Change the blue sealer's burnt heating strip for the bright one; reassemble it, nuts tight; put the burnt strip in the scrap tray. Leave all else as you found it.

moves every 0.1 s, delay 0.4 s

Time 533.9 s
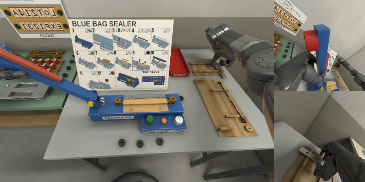C550 R617608388504600501600496508014t517527606i517567608m506543574r490540566l479539560e585548306 L428551311598517506506500400016t515475624i515434626m506455562r490457555l478459551e366551208 E496540

Rt501504500i501495500
hold
Rt500504500i500495500
Ri500495500
Rt500502500i500495500
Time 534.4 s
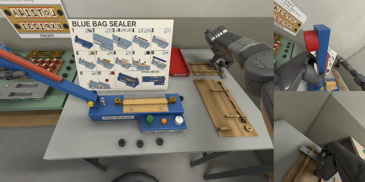C550 R617609388504600501600496508013t517527606i518566608m506543574r490540566l479539560e585549307 L428551311598517506506500400016t515475624i515434626m506455562r490457555l478459551e366551208 E496540

Rt500502500i501495500
Rt500499500i500499499
Rt500502499i500497498m500500498r500500498l500500498
Rm500500497r500500497
Rt501504498i501496498m500500497l500500497
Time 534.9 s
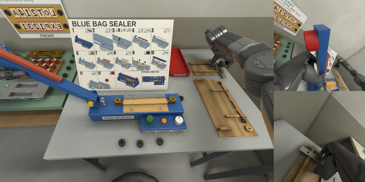C550 R617609388504600501600496508006t517531606i518560608m506543574r490540566l479539560e585549307 L428551311598517506506500400016t515475624i515434626m506455562r490457555l478459551e366551208 E496540

Rm500500497r500500497
Rt500503498m500500497r500500497l501500498
R501498499m500500497l500501498
R501490499
R500480498500499500500m500501498r499501498l500501498
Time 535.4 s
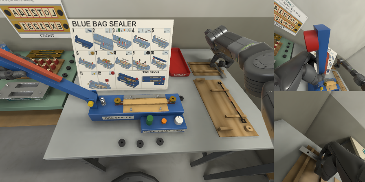C550 R617609388504600501600496508005t518532607i518560608m507544570r490540563l479539557e585549307 L428551311598517506506500400016t515475624i515434626m506455562r490457555l478459551e366551208 E496540

R500467498500495500500 Lt501485496
R500458497500491500500
R496456490500488501500e530467482
R489461483500487501500e537471474
R480474474500486501500e540478470
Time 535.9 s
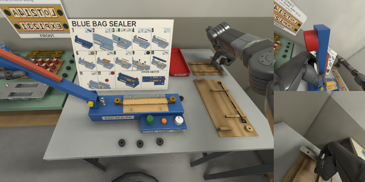C550 R616602388504600501599496511006t518532607i518560608m507544567r490541560l479540554e588544305 L428551311598517506506500400016t515475624i515434626m506455562r490457555l478459551e366550207 E496540

R472488466500485501500e539483469
R467498461500485501500e533487469
R466501461500485501500e527492473
R464500461499485501500
R464500462499485501500
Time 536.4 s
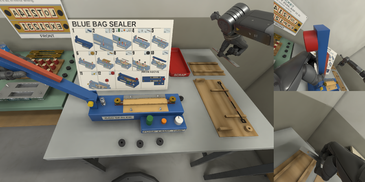C550 R609586378503600502594497534006t518532607i518560608m507545566r490541559l479541554e606530292 L428551311598517506506500400016t514475624i515434626m506455562r490457555l478459551e366551208 E496540

R463499464499485501500
R463500464499485501500 Lt503485496
R461500465499485501500
R461501466499485501500
R460501467499485500500
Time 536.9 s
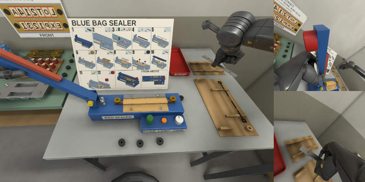C550 R593586360502600503583497556006t518532607i518560608m507545566r490541559l479541554e617527281 L428551311598517505506500400016t514475624i515434626m506455562r490457555l478459551e366550208 E496540

R460500468499485500500e498494500
R459499469499485501500e495491502
R458499470499485501500
R458500470499485501500
R458499472499485500500
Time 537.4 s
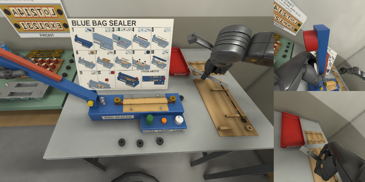C550 R571586341501600503563497578006t518532607i518560608m507545566r490541559l479541554e620526277 L428551311598517506506500400016t514475624i515434626m506455562r490457555l478459551e366551208 E496540

R457500473499485500500
R456499474499485501500e477487516
R455499475499485501500e474486517
R455498476499485501500e471487518
R455499478499485500500e468488519
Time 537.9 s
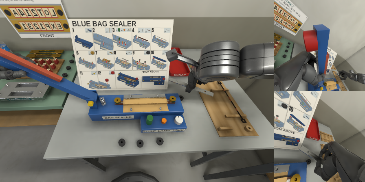C550 R548587326500600502540498592006t518532607i518560608m507545566r490541559l479541554e614522282 L428551311598517506506500400016t514475624i515434626m506455562r490457555l478459551e366551208 E496540

R455499479499484500500
R455500480499485501500 Lt504485496
R458500481499486501500
R468504486500488501500
R479509491500491500500
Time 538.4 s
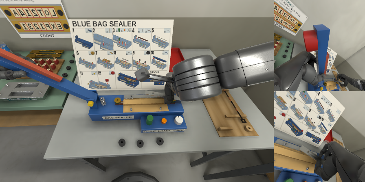C550 R527587315500600501516499599006t518532607i518560608m507545566r490541559l479541554e601516290 L428551311598517506506500400016t514475624i515434626m506455562r490457555l478459551e366550208 E496540

R491510495500495501500
R498508498
R501504499
hold
hold
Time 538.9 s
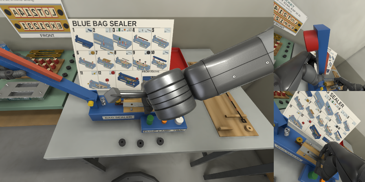C550 R510590308500600499495501600006t518532607i518560608m507545566r490541559l479541554e586515297 L428551311598517506506500400016t515475624i515434626m506455562r490457555l478459551e366551208 E496540

hold
hold
hold
hold
R502503501500499499500
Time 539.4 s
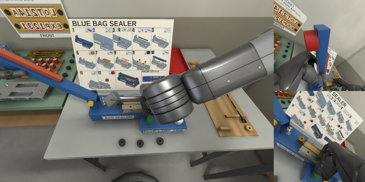C550 R509591308499600500494500600006t518532607i518560608m507545566r490541559l479541554e585516299 L428551311598517506506500400016t515475624i515434626m506455562r490457555l478459551e366551208 E496540

R503506503e499501501
R503505502
R501501500
hold
hold
hold
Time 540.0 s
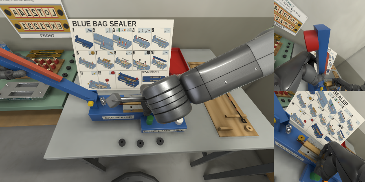C550 R510594309500600499493501600006t518532607i518560608m507545566r490541559l479541554e585517299 L428551311598517506506500400016t515475624i515434626m506455562r490457555l478459551e366551208 E496540

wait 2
R501499499499500500500
R501500499
R501502499
R501503499
R501502499
R501501499
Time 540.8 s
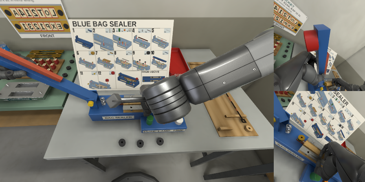C550 R510594309500600499493501600006t518532607i518560608m507545566r490541559l479541554e585517299 L428551311598517506506500400016t515475624i515434626m506455562r490457555l478459551e366551208 E496540

hold
hold
hold
hold
hold
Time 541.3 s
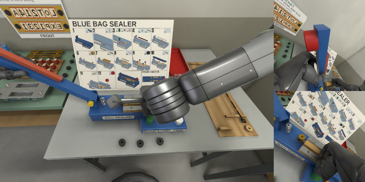C550 R510595309500600499493502600006t518532607i518560608m507545566r490541559l479541554e584518300 L428551311598517506506500400016t515475624i515434626m506455562r490457555l478459551e366551208 E496540

Rt500501499i500498499
Rt501500500i500499500
Rt500499500i500501500
Rt500498500i500502500
R501500500t500497500i500503500
Rt499495500i499506500m500500501r500500501l500500501
Ri499506500
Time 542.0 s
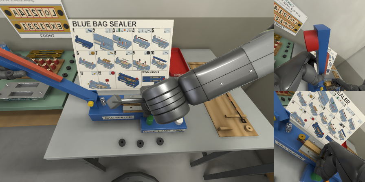C550 R510595309500600499493501600006t518531607i518560608m507545566r490541559l479541554e584518300 L428551311598517506506500400016t515475624i515434626m506455562r490457555l478459551e366551208 E496540

R502498499t499496500i499506500
R502490499i499506501
R502481500501500500500i499506501
R501474499t500501500i500500501m500499502r500500502l500500501
R500473499t500502500i500498500m500499504r500499503l500500502
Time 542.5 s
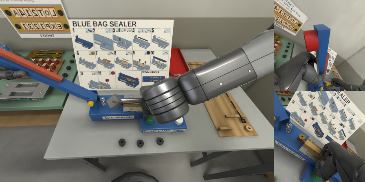C550 R510595309500600498493502600012t518527606i518564607m506545567r490541560l478541554e585518300 L428551312598517506506500400016t515475624i515434626m506455562r490457555l478459551e366551208 E496540

R500482499501500500500m500499505r500500504
Rt500502500i500498499m500500504r500500502l500500502
Rm500500503r500500502
Rr500500502l500500501
Rl501500501
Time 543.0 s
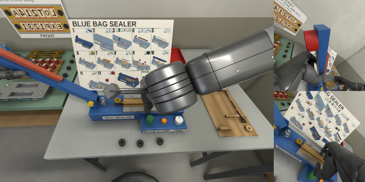C550 R510585309500600499493501600014t517527607i517567608m506543571r490540563l478540556e587513296 L428551311598517506506500400016t515475624i515434626m506455562r490457555l478459551e366551208 E496540

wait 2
Rt500499501i500501502
Rt501493509i498509511
Rt501479517i497524517l500499501
Rt500468515i498532513
Rt498468507i500525505
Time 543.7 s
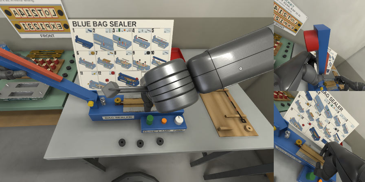C550 R510585309500600500493500600012t517528607i517566608m506543574r490540566l479540558e587513296 L428551311598517506506500400016t515475624i515434626m506455562r490457555l478459551e366551208 E496540

Rt497481501i501515499
Rt498491499
Rt499497499
hold
R500498497t500506501i500495501
